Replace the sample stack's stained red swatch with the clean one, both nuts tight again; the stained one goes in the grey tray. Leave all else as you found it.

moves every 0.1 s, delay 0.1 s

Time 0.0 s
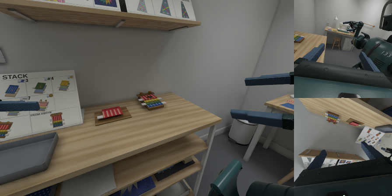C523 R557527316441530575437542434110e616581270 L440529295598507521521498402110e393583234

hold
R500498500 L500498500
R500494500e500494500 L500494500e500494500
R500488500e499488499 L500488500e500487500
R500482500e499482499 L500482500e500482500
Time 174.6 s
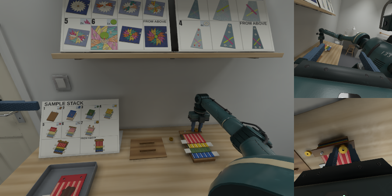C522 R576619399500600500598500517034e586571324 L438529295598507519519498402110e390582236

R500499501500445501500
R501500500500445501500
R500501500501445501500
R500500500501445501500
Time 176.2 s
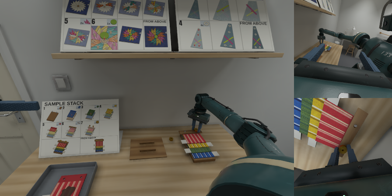C522 R576619399500600500430500572025e588567324 L438529295598507519519498402110e390582236

R500500500500522500494
R500500500500541499500
R500500500500549499500
R500500500500551499500
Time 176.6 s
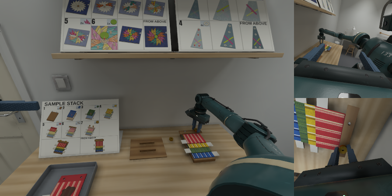C522 R576619399500600500457500590025e588567324 L438529295598507519519498402110e390582236

R500500500499551499500
R500500499499551499500
R500501499499551499500
R500501499499550499500e499501500
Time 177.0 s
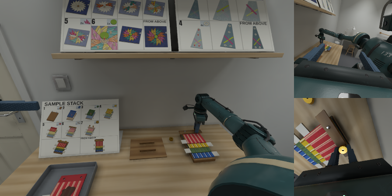C522 R576619399500600500532500595025e587569324 L438529295598507519519498402110e390582236

R500501500499550499500
R500501500499551499500
R500501499500551499500
R500501499500551499500
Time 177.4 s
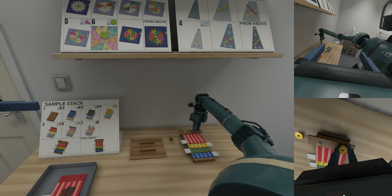C522 R576619399500600500593500537025e586570324 L438529295598507519519498402110e390582236

R500501499499551499500
R500501499499551499500
R500501499499551499500
R500501499499551499500
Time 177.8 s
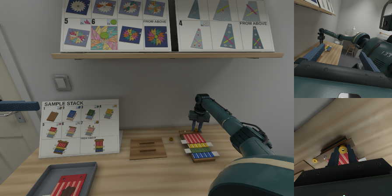C523 R576619399500600500592501461025e585572324 L438529295598507519519498402110e390582236

R500501499499551499500e498503500
R500501499499548499500
R500501499499537499500
R500501499499525499500
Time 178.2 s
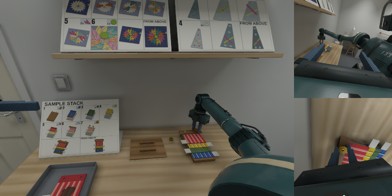C523 R576619399499600501548501412025e585573324 L438529295598507519519498402110e390582236

R500501499499519499500
R500501499499518499500
R500501499499518499500
R500501499499517500500
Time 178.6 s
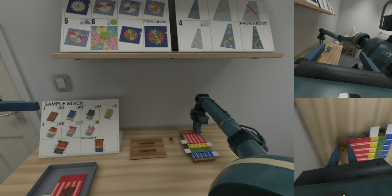C522 R576619399500600501513501401025e584574324 L438529295598507519519498402110e390582236

R500501499499511500500
hold
hold
R500501499499500500511
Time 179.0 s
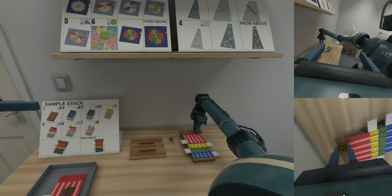C523 R576619399500600501500501400025e583575324 L438529295598507519519498402110e390582236

hold
hold
hold
R499499500500499500508
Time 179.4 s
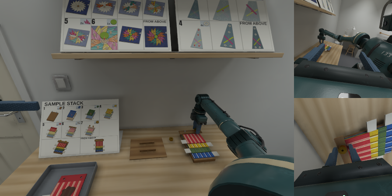C523 R576619399500600500500500400036e583575324 L438529295598507519519498402110e390582236

R499495500500496500500
R499490500500491500500
R496486500500483501500
R491484499500476501500
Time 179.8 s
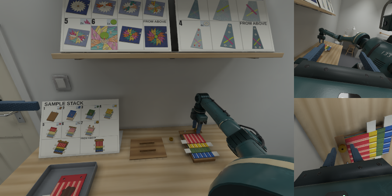C523 R576616398500600500511500401044e583573324 L438529295598507519519498402110e390582236

R481487497500470500500
R472492495500466500500e500498501
R465496495500464501500
R462499494500463501500
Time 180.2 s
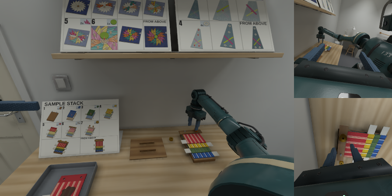C522 R568612397501600500549500413044e583572325 L438529295598507519519498402110e390582236

R460501493500463501500
R461501494500463501500
R461501494499462501500
R464503494499463501500
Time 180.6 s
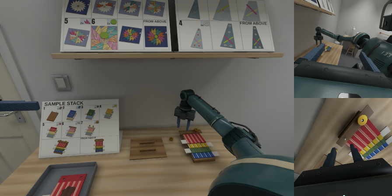C523 R549611394500600500592500460044e578575327 L438529295598507519519498402110e390582236

R470510495500463501500
R478516496500465501500
R487520498500469501500
R495522499500475501500
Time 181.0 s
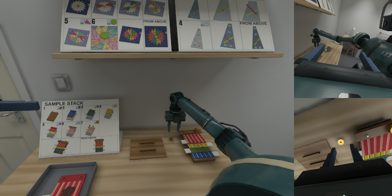C522 R537616392501600500599499514044e574577328 L438529295598507519519498402110e390582236

R499518499500482501500
R500512500500489501500
R500506500500495500500
hold
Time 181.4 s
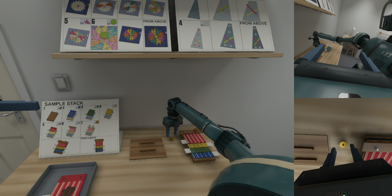C523 R536623392500600500593500537044e574578327 L438529295598507519519498402110e390582236

hold
hold
R501504501
R501509501
R500513500
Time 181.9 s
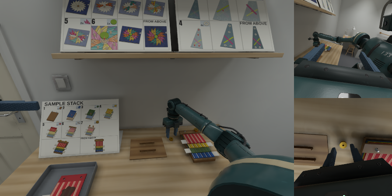C522 R536625392500600500593500537044e574579327 L438529295598507519519498402110e390582236

R500514501
R501512501
R500509500
R500505499
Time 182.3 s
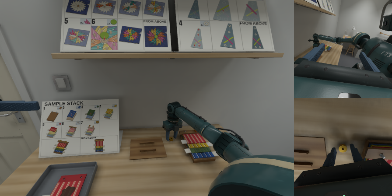C522 R536630392500600500593500537044e574581326 L438529295598507519519498402110e390582236

hold
hold
R500500500500500500476
hold
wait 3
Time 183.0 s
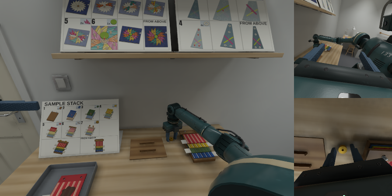C523 R536631392500600500593500537044e574581326 L438529295598507519519498402110e390582236

hold
hold
hold
hold
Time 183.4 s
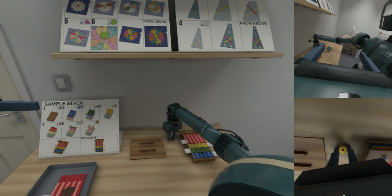C523 R536631392500600500593500537025e574581326 L438529295598507519519498402110e390582236

hold
R500500500500500500494
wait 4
R499496501500495501500
R499492501500490501500
R500488500500483500500
R500484500500476500500
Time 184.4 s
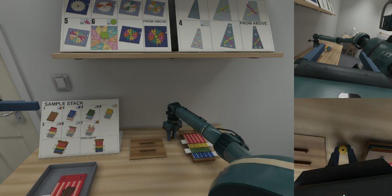C523 R536629392500600500588500547025e574579327 L438529295598507519519498402110e390582236

R500478500500470501500
R500475500500466501500
R501475501500464501500
R504478501500463501500
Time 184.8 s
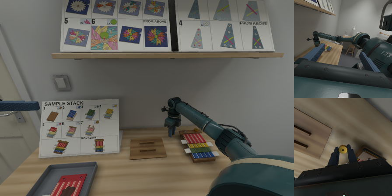C523 R536621392500600500562500578025e575576328 L438529295598507519519498402110e390582236

R508484502500463501500
R514488502500463501500
R520494503500463501500
R523499504500463501500
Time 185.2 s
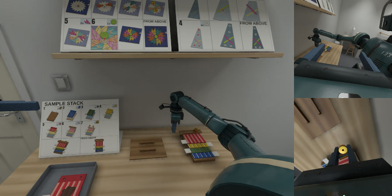C522 R541613393500600500503500600025e579570328 L438529295598507519519498402110e390582236

R524501504500463501500
R524501504501464501500
R522500504501468500500
R518500503500474500500
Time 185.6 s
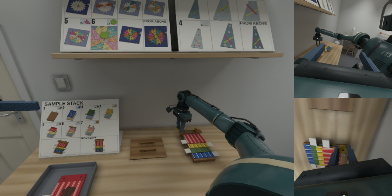C523 R551613395500600500451500587025e584568326 L438529295598507519519498402110e390582236

R512500502500482500500
R507500501500489500500
R503500500500494500500
R501500500e502496500
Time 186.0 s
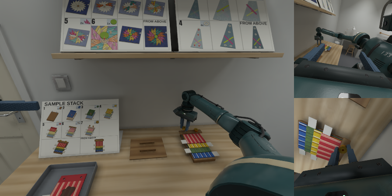C523 R556613395500600500431500572025e585567326 L438529295598507519519498402110e390582236

hold
hold
R500500500
R502501501
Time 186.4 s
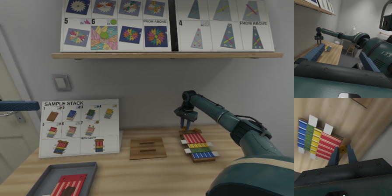C523 R556613395500600500430500572025e585566326 L438529295598507519519498402110e390582236

R503503502
R503503503
R503503502
R503503502
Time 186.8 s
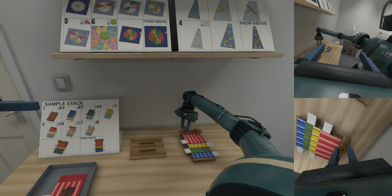C523 R557615396500600500430500572025e585566326 L438529295598507519519498402110e390582236

R503503502
R502503501
hold
R500502500
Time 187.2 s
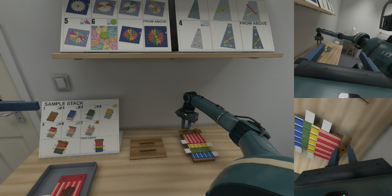C523 R558616397500600500430500572025e585566326 L438529295598507519519498402110e390582236

R500502500
R500503500
R500502500
R500502500
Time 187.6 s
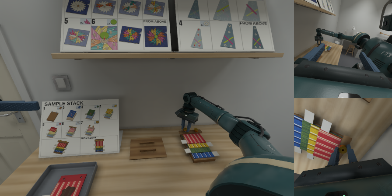C523 R558617397500600500430500572025e585567326 L438529295598507519519498402110e390582236

R500502500
R500502500
R500502500
R500502500
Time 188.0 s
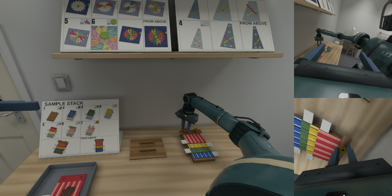C523 R558618397500600500430500572025e585567326 L438529295598507519519498402110e390582236

R500502500
hold
hold
R500501500500508500500
R500501500500518500500
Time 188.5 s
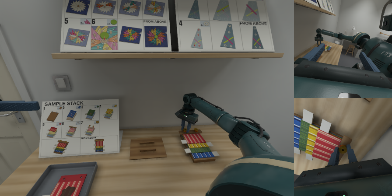C522 R558618397500600500431500573025e585567326 L438529295598507519519498402110e390582236

R500501500500534499500
R500501500500548499500
R500502500500553499500
R500502500499554499500
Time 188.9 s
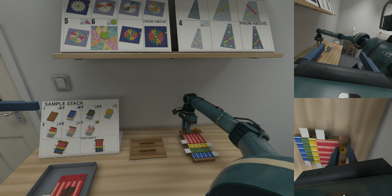C522 R558618397500600500482500598025e584568326 L438529295598507519519498402110e390582236

R500502500499555499500
R500502500499555499500
R500502500499556499500
R500502500500555499500
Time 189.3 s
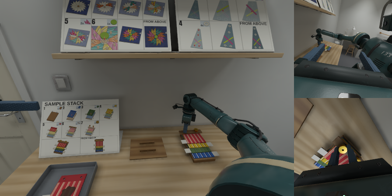C522 R558618397500600500561500579025e583570326 L438529295598507519519498402110e390582236

R500502500500555499500
R500502500499555499500e499502499
R501502500499555499500
R501502500500556498500
